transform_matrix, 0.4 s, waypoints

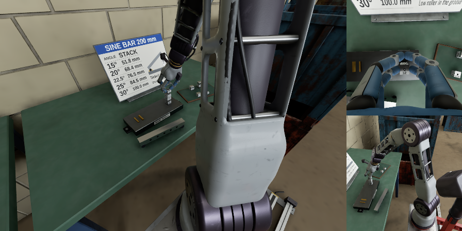R 764 -250 130, 44 -1 -90, 0 -100 1, 0, tips 18 -6 146, 18 7 146, -18 19 146, -18 -18 146. Camera 285 134 480, 55 -50 -67, -67 -74 0
matrix: 0.896 -0.005 0.444 0.764 -0.002 -1.000 -0.007 -0.250 0.444 0.005 -0.896 0.130; gripper: 0.000; thumb: 0.018 -0.006 0.146; index: 0.018 0.007 0.146; middle: -0.018 0.019 0.146; ring: -0.018 -0.018 0.146

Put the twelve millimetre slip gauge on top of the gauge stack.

matrix: 0.896 0.018 0.444 0.764 0.019 -1.000 0.003 -0.247 0.444 0.005 -0.896 0.122; thumb: 0.018 -0.004 0.145; index: 0.018 0.003 0.144; middle: -0.018 0.013 0.144; ring: -0.018 -0.012 0.145
